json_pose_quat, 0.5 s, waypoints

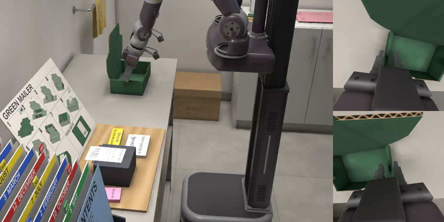R 481 -106 85, 32 7 -94, -1 -100 -7, 28. L 483 114 84, 31 -7 -95, -3 -100 6, 28. Base. Camera 205 1858 881, 5 -88 -48, -100 -7 2
{"right": {"position": [0.481, -0.106, 0.085], "rotation": [0.035, -0.986, 0.013, -0.164], "gripper": 0.028}, "left": {"position": [0.483, 0.114, 0.084], "rotation": [0.032, 0.987, -0.008, 0.159], "gripper": 0.028}, "base": [0.000, 0.000, 0.000]}

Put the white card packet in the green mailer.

{"right": {"position": [0.476, -0.107, 0.099], "rotation": [0.021, -0.996, 0.011, -0.087]}, "left": {"position": [0.479, 0.115, 0.100], "rotation": [0.018, 0.996, -0.008, 0.083]}}
